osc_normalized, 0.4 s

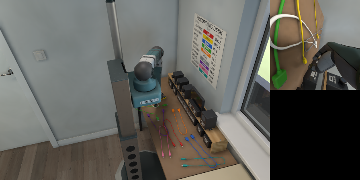R 306 383 44, 76 23 -61, -29 96 0, 10, tips 15 29 124, 15 65 125, 6 43 74. Base. Camera -147 -997 1219, 11 79 -60, 97 -21 -9

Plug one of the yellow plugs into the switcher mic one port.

[0.045, 0.027, -0.153, 0.001, 0.002, -0.010, 0.90, -0.006, -0.002, 0.004, -0.007, 0.014, 0.004, 0.000, 0.001, 0.002, 0.000, 0.000, 0.000]
